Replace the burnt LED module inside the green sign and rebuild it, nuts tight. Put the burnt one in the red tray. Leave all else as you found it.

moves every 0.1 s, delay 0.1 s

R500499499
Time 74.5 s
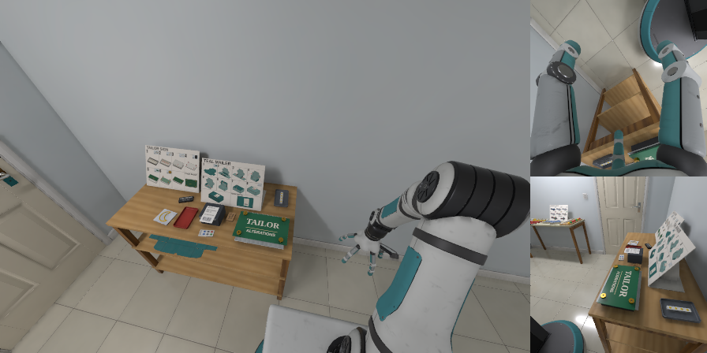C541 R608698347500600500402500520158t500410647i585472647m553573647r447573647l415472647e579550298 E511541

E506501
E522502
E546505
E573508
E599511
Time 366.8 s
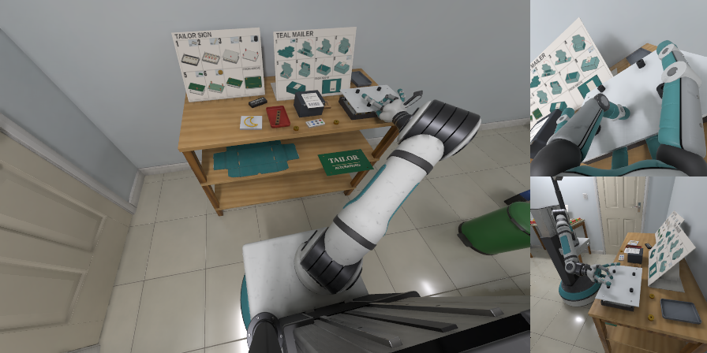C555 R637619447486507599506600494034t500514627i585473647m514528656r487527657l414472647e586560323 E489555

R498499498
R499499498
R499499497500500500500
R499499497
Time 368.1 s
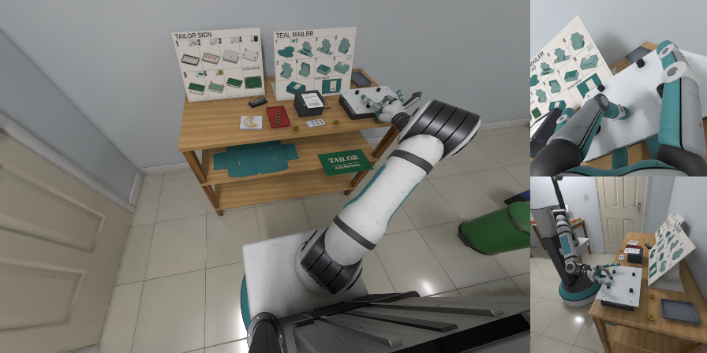C555 R636620447486508599506600492034t500514627i585473647m514527656r487527657l414472647e586560323 E489555

R499500500497500499500
R499500499497500500500
R499500499496500500500
R499500500496500499500
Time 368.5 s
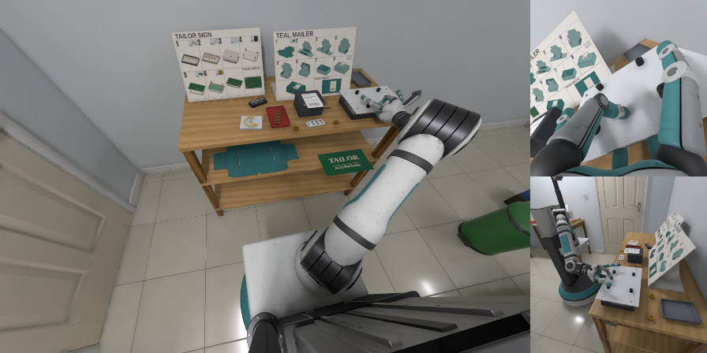C555 R636621447486512598507599489033t500513628i585473647m514526656r487527657l414472647e586559323 E489555

R499500500496500499500m499490498
R499501499
Rm498488497r501494499
Rm498487497
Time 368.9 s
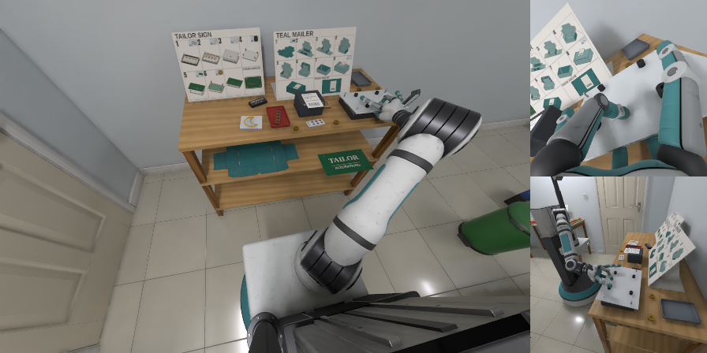C555 R636622447486517598508598484033t500514627i585473647m514527656r487527656l414472647e585558322 E489555

hold
hold
hold
hold
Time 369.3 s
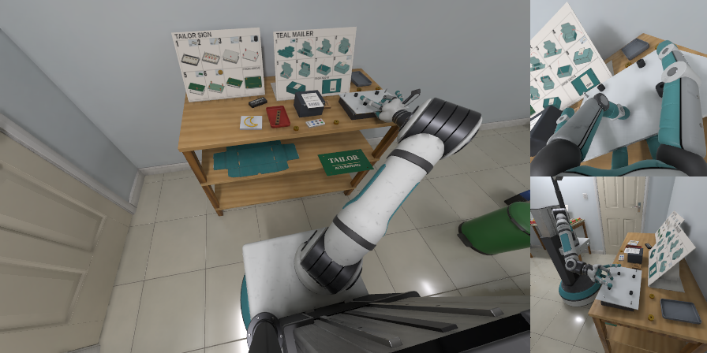C555 R636622447486517598508598484034t500514627i585473647m514527656r487527657l414472647e585558322 E489555

Rt500483514m500499500r500501500
Rt500478513m500499500r500501500
Rt500479511m500499500
Rt500479507r498501500
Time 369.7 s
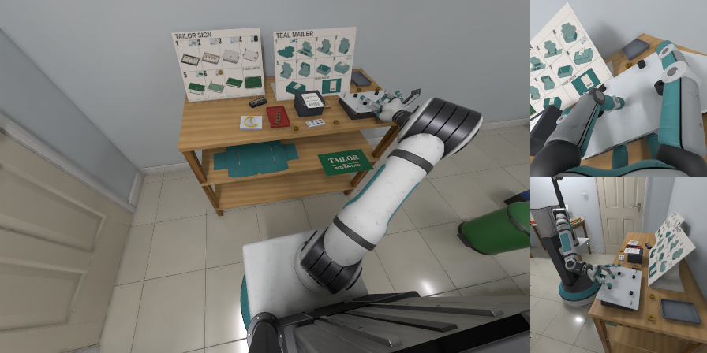C555 R636622447486517598508598484028t500494640i585473647m514528656r488527656l414472647e585558322 E489555

Rt500492503
Rt500499500
Rt500505498m499500500r499501500
hold
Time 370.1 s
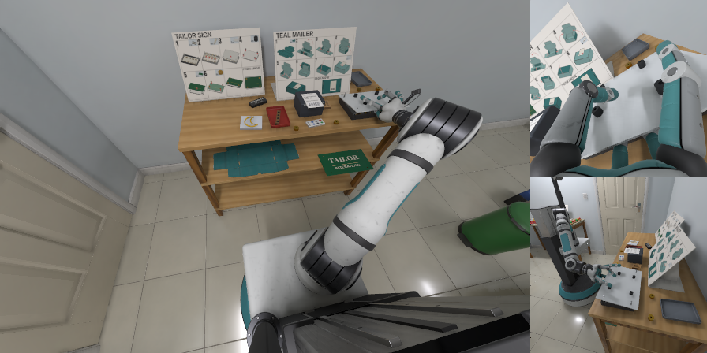C555 R636622447486517598508598484032t500487642i585473647m514527656r489526656l414472647e585558322 E489555

hold
R501498495500500501500
R503498490500499503500
R503498487499499504500
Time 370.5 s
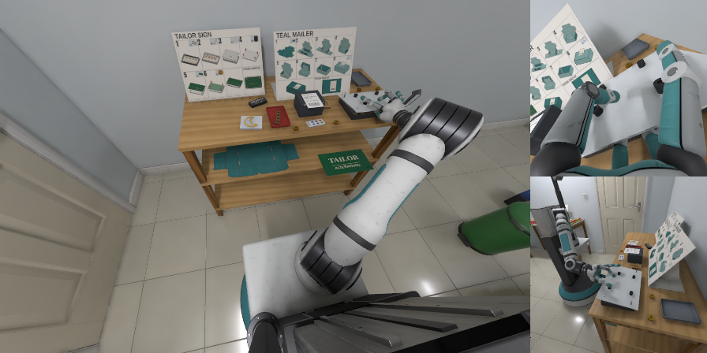C555 R637622445485517597506599484030t500490641i585473647m514528656r490525656l414472647e586558321 E489555

R503498486499499503500
R503498485r497502501
R502498485
R502498486
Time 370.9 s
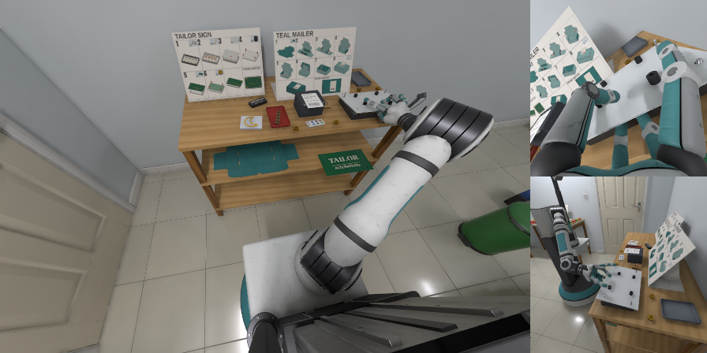C555 R638622440484517597503598483030t500490641i585473647m514528656r490526656l414472647e586557319 E489555

R502498486
R501499487
R501500489499500500500
R500503493498500500500
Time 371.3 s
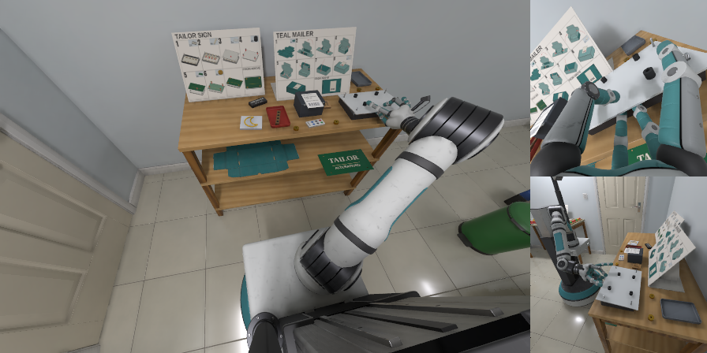C555 R639622435484518597503598482032t500490641i585473647m513528656r488527656l414472647e586554316 E489555

R500506497496500500500
R499507500496500499500
R499506500496500499500
R499506497496500499500
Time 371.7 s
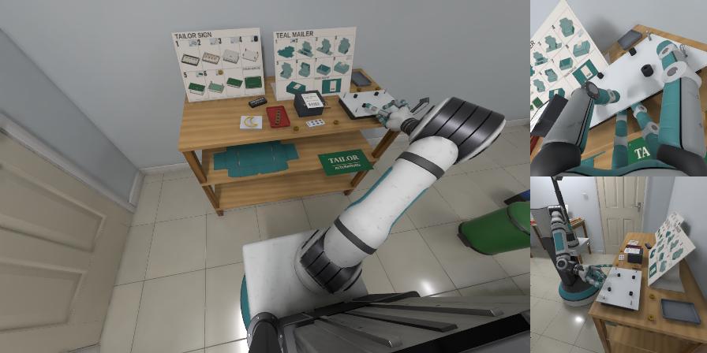C555 R639625434485524596504597477032t500490641i585473647m513528656r488528657l414472647e586554316 E489555

R500504493
R501501488499500500500
R502498484t500498503
R502493485t500496504
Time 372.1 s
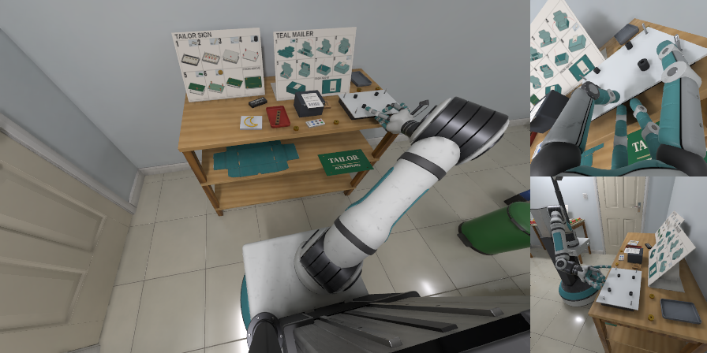C555 R640627430485526595504597475032t500489642i585473647m513528656r488526656l414472647e586553314 E489555

R501488487t500496504
R501484489t500497503
R501483490
R500489494t500499501
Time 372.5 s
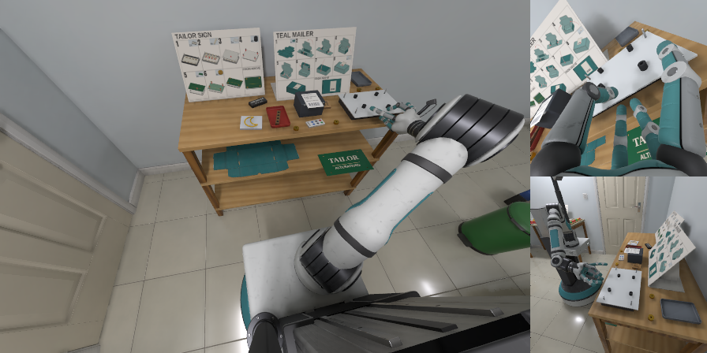C555 R641622426485526595504597475034t500485646i585473647m513528656r488526656l414472647e585550312 E489555

hold
hold
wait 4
Rt500496502m503502500r497503501
Rt500478507m512513501r487515502
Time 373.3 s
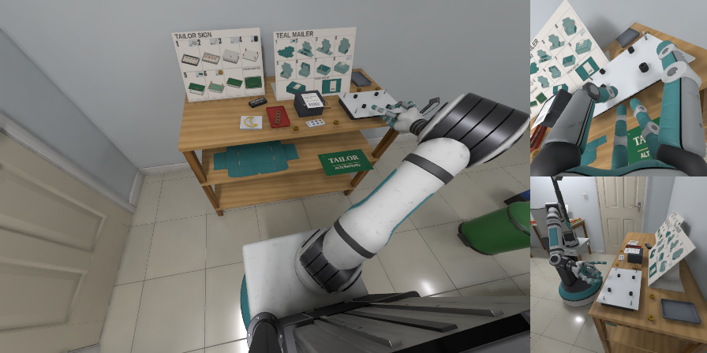C555 R641620425485526595504597475036t500483647i585473647m514528656r487527657l414472647e584549310 E489555

Rt500456507m524528498r476527499
Rt500446502m530535494r466539492
Rt500455496m527531491r470535489
R499498499t500470493r480524490
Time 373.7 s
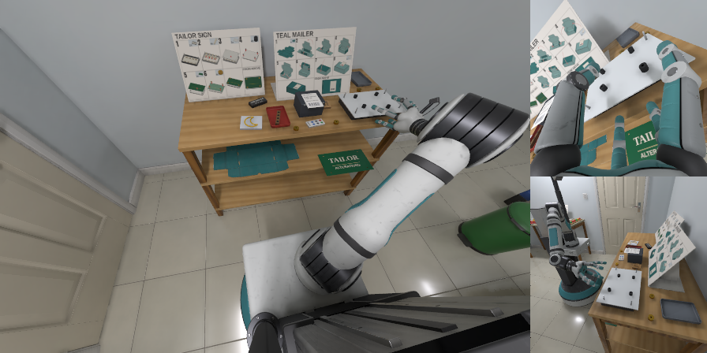C555 R641620425485526595504597475130t500427653i585473647m543561653r458559655l414472647e584549310 E489555

Rt500482494m510512494
Rt500490496r493509495
Rr497504497
R496498499499500500500t500508499i497501500m499498499r501499498l503501500
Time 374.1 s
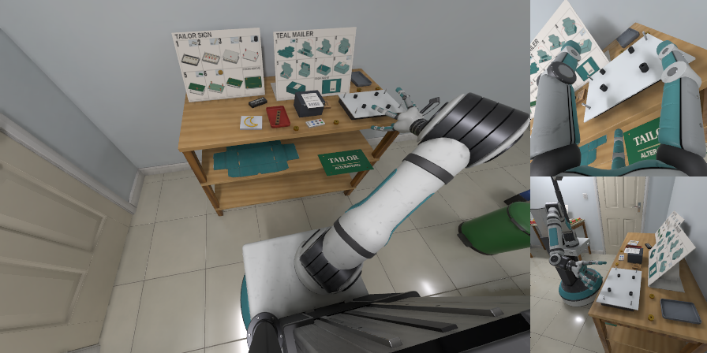C555 R641620425485526595504597475158t500410647i585473647m552572647r447573648l414472647e584549310 E489555

R490497498496500499500t500513500i493502500m496495500r505494499l507502500
R480495496493499498500t500512500i491503500m495493500r505493499l509503500
R467492494488499496500t500509500i490503500m494492500r505492500l510503500
R456491492483499495500t500506500i490503500m494492500r506492500l510503500
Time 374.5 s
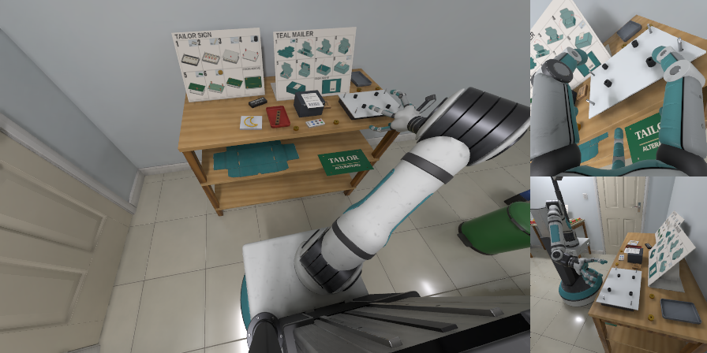C555 R632619424485536592507593464141t500424647i575476647m547564647r453565647l425475647e577543308 E489555

R448489491481499495500t500504500i490503500m494492500r506491500l509503500
R445489491479499495500t500504500i490503500m494492500r506491500l509503500
R444488491478499495500t500505500i490503500m494492500r506491500l509503500
R445488491479498495500t500506500i490503500m494492500r507491500l509503500
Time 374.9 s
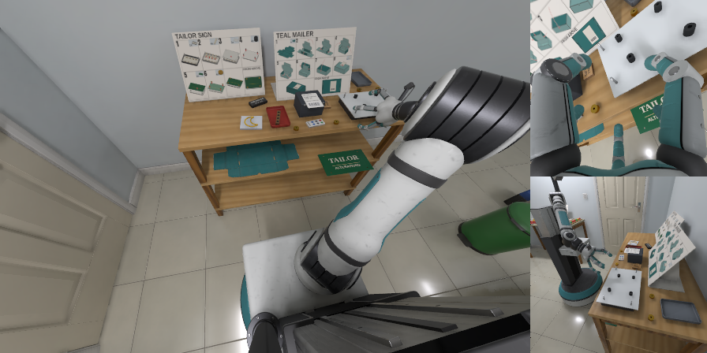C555 R612616420487560579513580442123t500429647i565479647m540556647r460555647l435479647e564535301 E489555

R445488491479498495500t500507500i490503500m494491500r507491500l510503500
R445489491478498495500t500508500i490503500m494491500r507491500l510503500
R445490491478498495500t500508500i489504500m494491500r507491500l510503500
R445490491478498496500t500508500i489504500m493491500r507491500l510504500
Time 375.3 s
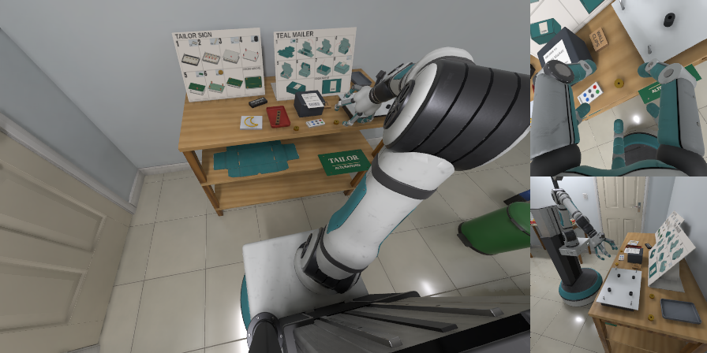C555 R588612416491582556521557420099t500438647i553483647m533545647r468544647l446482647e551530295 E489555

R445490491478498496500t500508500i489504500m493491500r507490500l511504500
R446490492478498496500t500509500i489504500m493491500r507490500l511504500
R445491492478498496500t500510499i489504499m493490499r507490499l511504499
R448491492479498497500t500510499i489503499m493490499r507491499l511504499
